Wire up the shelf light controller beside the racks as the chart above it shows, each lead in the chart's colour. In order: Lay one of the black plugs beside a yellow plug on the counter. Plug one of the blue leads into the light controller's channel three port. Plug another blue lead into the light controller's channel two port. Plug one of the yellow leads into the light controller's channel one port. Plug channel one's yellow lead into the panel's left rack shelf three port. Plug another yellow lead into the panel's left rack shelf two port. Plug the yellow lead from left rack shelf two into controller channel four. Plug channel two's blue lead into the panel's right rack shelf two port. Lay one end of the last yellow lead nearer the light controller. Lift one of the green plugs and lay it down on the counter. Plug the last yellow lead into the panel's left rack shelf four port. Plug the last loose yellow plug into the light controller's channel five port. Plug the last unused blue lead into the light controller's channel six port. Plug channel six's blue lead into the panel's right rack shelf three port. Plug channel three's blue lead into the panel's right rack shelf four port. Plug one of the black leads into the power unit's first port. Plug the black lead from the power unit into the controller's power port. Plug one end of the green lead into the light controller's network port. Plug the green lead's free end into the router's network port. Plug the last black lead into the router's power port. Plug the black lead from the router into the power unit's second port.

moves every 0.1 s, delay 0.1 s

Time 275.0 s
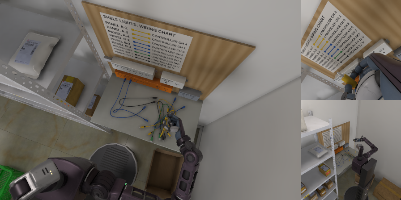C570 R514675293411504546546521586002t515529591i516548591m505538554r491536548l482535544e517695195

R518476536500508500500
R517477536500508501500
R517477537500509500500
R517476537500509500500e501476531
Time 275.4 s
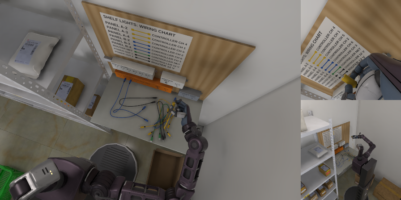C570 R523665307417503555555521581001t515529590i516548591m505538554r491536548l482535544e521686207

R517474536500509500500
R515469532500509500500
R512466528500509500500
R507460519500508500500
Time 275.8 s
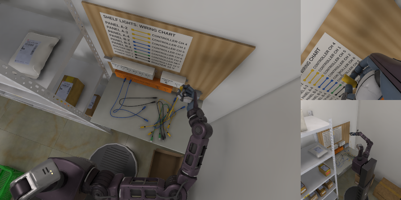C570 R530655322423504564563521574001t515529590i516548591m505538554r491536548l482535544e521676220

R504456511500508500500
R501463504500507500500
R499475501e494484504
R499488500500502500500
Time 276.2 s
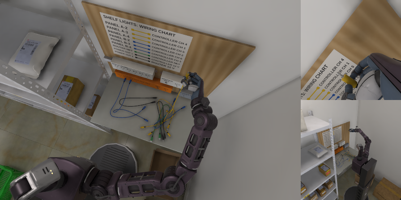C570 R533639327430504571570522568001t515529590i516548591m505538554r491536548l482535544e518667228

R499495499501501500500
hold
hold
hold
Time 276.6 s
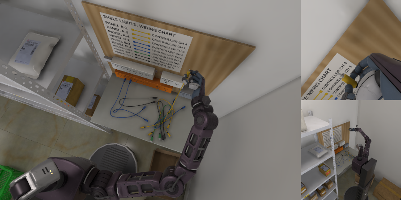C570 R533637327431503573571521567001t515529590i516548591m505538554r491536548l482535544e517664228

hold
hold
R498500499
hold
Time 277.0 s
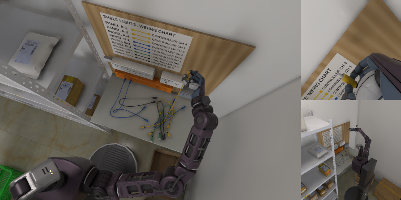C570 R533637327431503573572521567001t515529590i516548591m505538554r491536548l482535544e517665228

hold
hold
hold
R488500501500499500500
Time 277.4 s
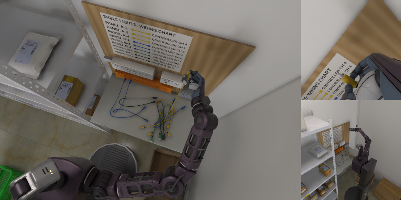C570 R533637327431503573572521567001t515529590i516548591m505538554r491536548l482535544e517665228

R475501503500497500500
R460502505500495500500
R450502506500493500500
R445504506500492500500
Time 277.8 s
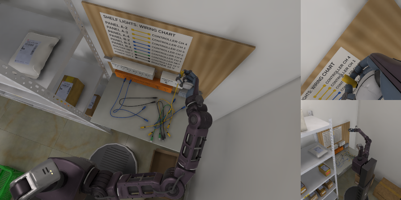C570 R525637329429503570569521569001t515529590i516548591m505538554r491536548l482535544e518665227

R444506507500492500500e499496498
R445508507500492500500
R445509507500492500500
R445512508499492499500
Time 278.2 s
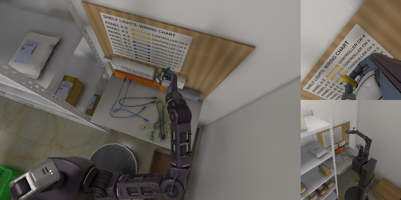C570 R503640332422503563562521576001t515529590i516548591m505538554r491536548l482535544e517664226

R446514509499492499500
R447516509500492500500e495491510
R448517508500492500500
R448519507500492500500
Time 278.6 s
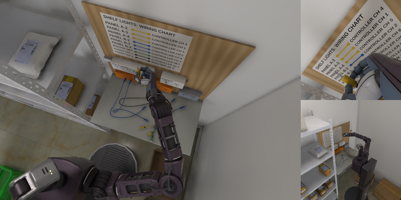C570 R482645335416503554553522582001t515529590i516548591m505538554r491536548l482535544e516661230

R449521508500492500500
R449523508500493500500
R450524508500493500500
R450525507500492500500
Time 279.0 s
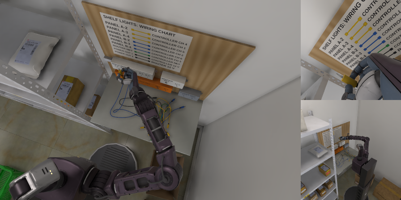C570 R462654339411503545544522587001t515529590i516548591m505538554r491536548l482535544e513656236

R451527507500492500500
R452528507500492500500
R454527507500493499500e477487530
R463523506500494499500e482493526
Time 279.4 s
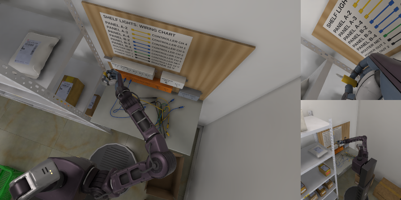C570 R443664342406503535534521591001t515529590i516548591m505538554r491536548l482535544e505649247

R475516504500496500500e487497518
R487507501e494499509
hold
R498500499
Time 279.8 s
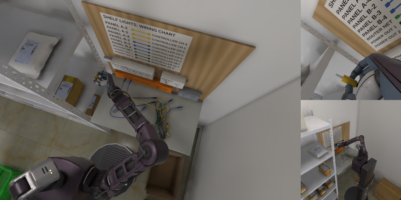C570 R432671344404503529529521593001t515529590i516548591m505538554r491536548l482535544e499647255

hold
R498500500
hold
hold
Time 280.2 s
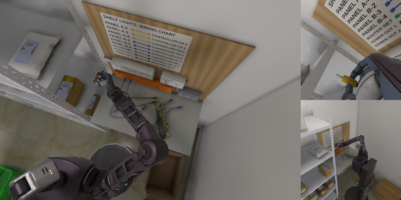C570 R432671344404503529529521593001t515529590i516548591m505538554r491536548l482535544e499647255

hold
hold
hold
hold
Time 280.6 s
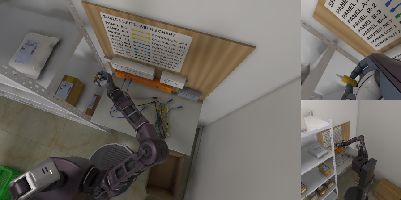C570 R432671344404503529529521593001t515529590i516548591m505538554r491536548l482535544e499647255

hold
hold
hold
hold
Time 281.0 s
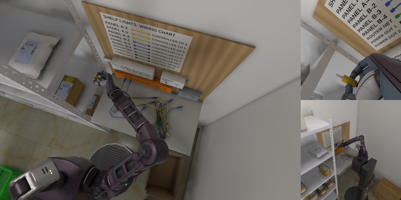C570 R432671344404503529529521593001t515529590i516548591m505538554r491536548l482535544e499647255

hold
hold
hold
hold
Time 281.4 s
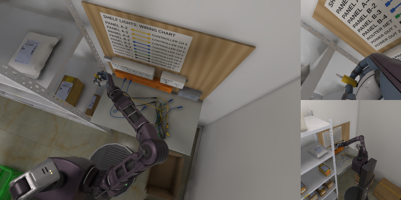C570 R432671344404503529529521593001t515529590i516548591m505538554r491536548l482535544e499647255

hold
hold
hold
hold
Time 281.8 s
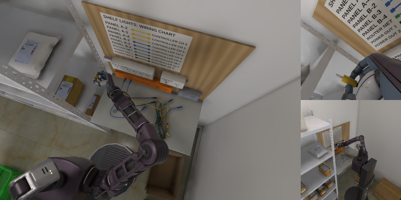C570 R432671344404503529529521593001t515529590i516548591m505538554r491536548l482535544e499647255

Rt501503499i500495497
hold
hold
hold
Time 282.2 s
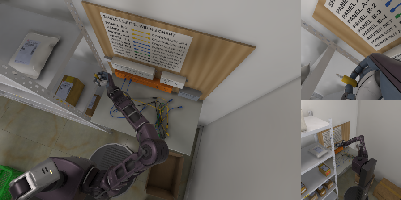C570 R432671344404503529529521593001t515528590i515548591m505538554r491536548l482535544e499647255

hold
hold
hold
hold
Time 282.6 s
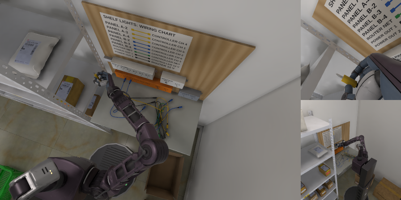C570 R432671344404503529529521593002t515528590i515548591m505538554r491536548l482535544e499647255

hold
hold
hold
hold
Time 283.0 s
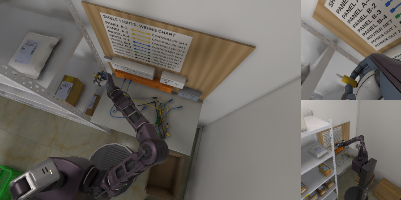C570 R432671344404503529529521593002t515528590i515548591m505538554r491536548l482535544e499647255

hold
hold
hold
hold
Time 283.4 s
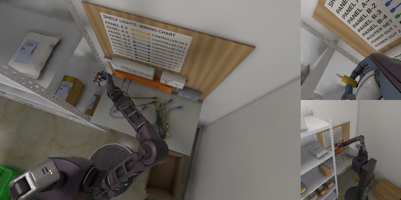C570 R432671344404503529529521593002t515528590i515547591m505538554r491536548l482535544e499647255

hold
hold
hold
hold
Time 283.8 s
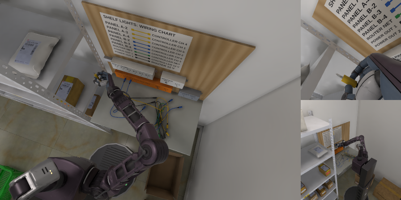C570 R432671344404503529529521593002t515528590i515547591m505538554r491536548l482535544e499647255

hold
hold
hold
hold
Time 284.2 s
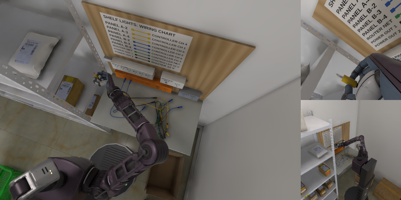C570 R432671344404503529529521593002t515528590i515547591m505538554r491536548l482535544e499647255

hold
hold
hold
Ri501496499
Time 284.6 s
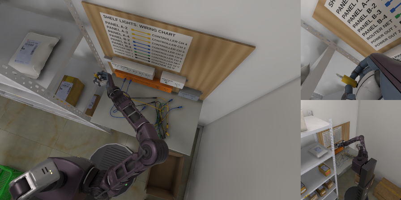C570 R432671344404503529529521593002t515528590i515547591m505538554r491536548l482535544e499647255

hold
hold
hold
hold
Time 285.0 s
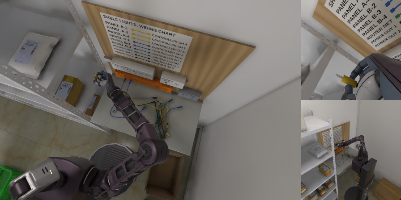C570 R432671344404503529529521593002t515528591i516547591m505538554r491536548l482535544e499647255

hold
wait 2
R495505499500498500500
R492511499500496500500
R488518499500493500500
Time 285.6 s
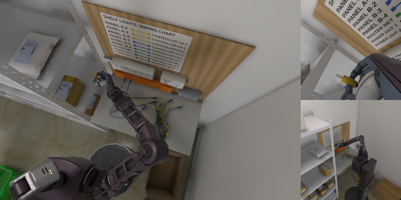C570 R431672344404503527527521594002t515528591i516547591m505538554r491536548l482535544e500647256

R486521499500491499500
R485523499500491500500
R485524497500491500500
R484524496500490500500e517571516
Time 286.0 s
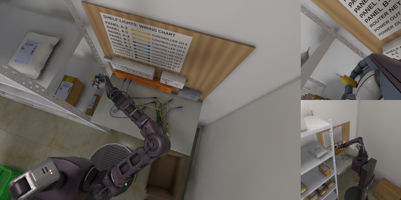C570 R426681343401503516516521596002t515528591i516547591m505538554r491536548l482535544e504659261

R487523496500491500500e515584514
R493519497500493500500e507568509
R493514497500495500500e501541505
R493507497
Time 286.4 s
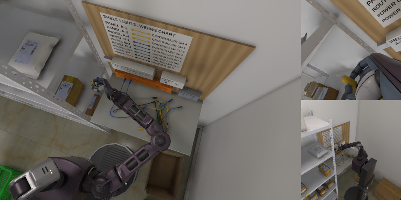C570 R422690342400504505506522597002t515528591i516547591m505538554r491536548l482535544e509685267

hold
hold
hold
hold
hold
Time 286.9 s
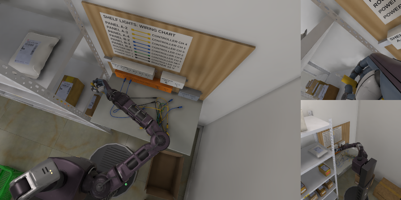C570 R421691341400503503504522598002t515528591i516547591m505538554r491536548l482535544e508690267

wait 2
R515499496502503503500
R534498494504506506500
R555498490506510509500
R565498488508512511500
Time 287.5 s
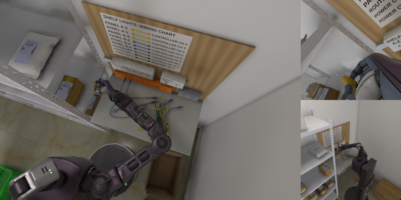C570 R427690341400500507507519598002t515528591i516547591m505538554r491536548l482535544e511693263

R569498488508514512500
R570498489508514512500
R569498489508514512500
R570499489509514512500
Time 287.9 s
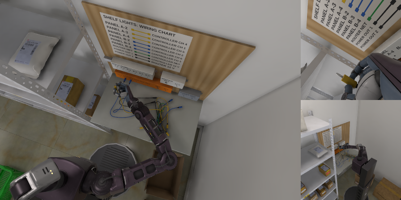C570 R455689336404483524523511597002t515528591i516547591m505538554r491536548l482535544e517710244

R571498489509514513500
R569498489508513513500
R562498491507512512500
R551498493506510510500
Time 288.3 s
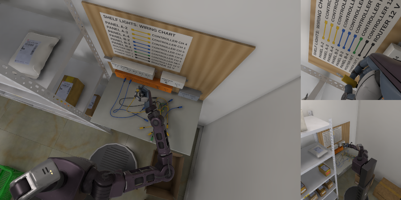C570 R483688332414465539539505592002t515528591i516547591m505538554r491536548l482535544e514726231

R532492496504507506500e496507496
R517478499502503503500
R517435501e516465514
R527390501501499500500e517449535
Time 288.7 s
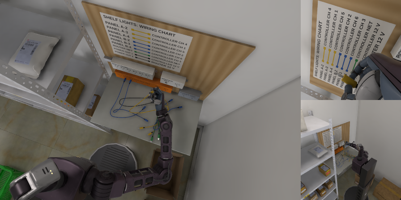C570 R499684329422456545548504588002t515528591i516547591m505538554r491536548l482535544e512729229

R532372500501500500500e509445553
R532379500500501501500e496446567
R529390501e488435567
R522410501e487432547
